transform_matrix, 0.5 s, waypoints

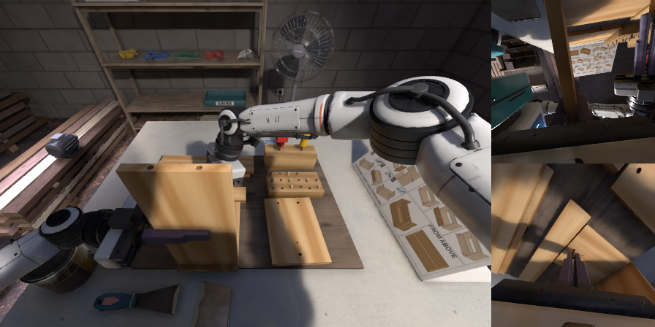R 489 92 65, -15 27 -95, -87 -50 -1, 6. L 329 78 194, -1 -100 0, 100 -1 0, 15. Base. Head 0 43. Camera 153 0 528, 73 0 -68, 0 -100 0
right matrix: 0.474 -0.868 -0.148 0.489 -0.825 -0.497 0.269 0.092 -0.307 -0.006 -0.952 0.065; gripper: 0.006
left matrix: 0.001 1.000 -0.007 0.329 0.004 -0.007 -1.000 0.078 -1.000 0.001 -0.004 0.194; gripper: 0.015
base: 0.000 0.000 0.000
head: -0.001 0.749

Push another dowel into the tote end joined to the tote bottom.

right matrix: 0.474 -0.868 -0.148 0.489 -0.825 -0.497 0.269 0.092 -0.307 -0.005 -0.952 0.066; gripper: 0.000
left matrix: 0.001 1.000 -0.006 0.329 0.004 -0.006 -1.000 0.078 -1.000 0.001 -0.004 0.192; gripper: 0.000
head: 0.002 0.749
